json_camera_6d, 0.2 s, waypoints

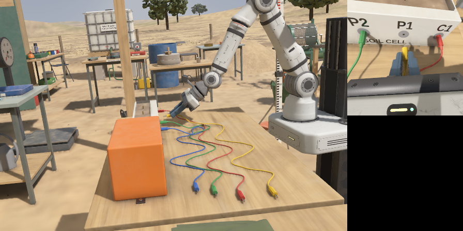R -2 -8 1398, -74 62 24, -10 -46 88, 11. Camera 431, -8 -96 -27
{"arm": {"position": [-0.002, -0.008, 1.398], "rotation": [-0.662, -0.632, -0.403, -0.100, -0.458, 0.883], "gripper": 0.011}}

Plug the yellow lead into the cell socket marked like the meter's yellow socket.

{"arm": {"position": [-0.020, -0.008, 1.395], "rotation": [-0.660, -0.635, -0.401, -0.097, -0.458, 0.884], "gripper": 0.000}}
